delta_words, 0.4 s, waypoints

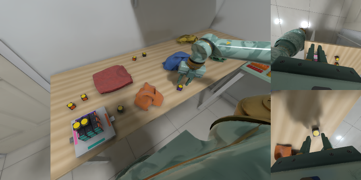R 276 387 358, 1 100 1, 94 0 -35, 36. L -387 269 -26, 0 100 -1, -43 1 90, 12. Base. Head -30 52. Camera 452, 0 79 61, 100 0 0

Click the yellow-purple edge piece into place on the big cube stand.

R down 38 away 2 tipnear 1 cw 1 L right 0 B500500500
